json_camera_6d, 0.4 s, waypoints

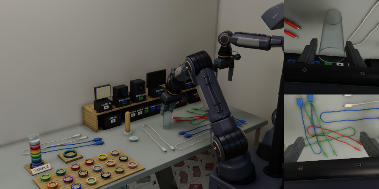R 419 -73 1823, 0 94 33, -79 20 -58, 110. L 129 88 1838, -22 80 57, -79 20 -58, 55. Base. Camera 1593, 0 -94 -34
{"right": {"position": [0.419, -0.073, 1.823], "rotation": [0.612, 0.265, -0.745, -0.791, 0.201, -0.578], "gripper": 0.110}, "left": {"position": [0.129, 0.088, 1.838], "rotation": [0.576, 0.572, -0.584, -0.788, 0.200, -0.582], "gripper": 0.055}, "base": [0.000, 0.000, 0.000]}

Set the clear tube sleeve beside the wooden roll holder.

{"right": {"position": [0.419, -0.073, 1.823], "rotation": [0.612, 0.265, -0.745, -0.791, 0.201, -0.578], "gripper": 0.110}, "left": {"position": [0.129, 0.089, 1.837], "rotation": [0.576, 0.570, -0.585, -0.788, 0.199, -0.582], "gripper": 0.049}, "base": [0.000, 0.000, 0.000]}
